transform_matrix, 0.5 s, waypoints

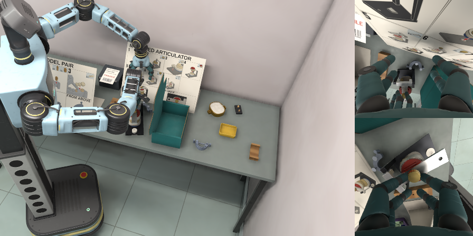R 447 32 938, -7 6 -100, -68 -73 0, 20, tips 18 -17 130, 19 19 131, -19 14 129, -19 -12 129. L 535 192 991, 1 -1 -100, 98 -20 1, 72, tips 19 44 131, 19 -45 131, -19 -45 131, -19 44 131. Base. Camera 264 -1050 2193, 24 59 -77, 96 -28 8
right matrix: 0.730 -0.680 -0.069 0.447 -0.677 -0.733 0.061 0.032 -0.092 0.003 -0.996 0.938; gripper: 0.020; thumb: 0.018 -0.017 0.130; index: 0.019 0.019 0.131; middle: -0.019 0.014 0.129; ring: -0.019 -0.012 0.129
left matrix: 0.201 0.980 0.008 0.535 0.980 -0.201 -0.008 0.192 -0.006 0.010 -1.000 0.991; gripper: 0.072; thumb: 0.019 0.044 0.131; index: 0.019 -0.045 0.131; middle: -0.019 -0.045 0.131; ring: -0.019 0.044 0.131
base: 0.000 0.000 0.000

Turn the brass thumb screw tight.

right matrix: -0.256 -0.967 0.019 0.465 -0.963 0.256 0.087 0.037 -0.089 0.004 -0.996 0.938; gripper: 0.005; thumb: 0.018 -0.005 0.126; index: 0.019 -0.001 0.123; middle: -0.019 -0.001 0.123; ring: -0.019 0.002 0.123
left matrix: 0.201 0.980 0.008 0.534 0.980 -0.201 -0.006 0.192 -0.004 0.009 -1.000 0.991; index: 0.019 -0.044 0.131; middle: -0.019 -0.044 0.131
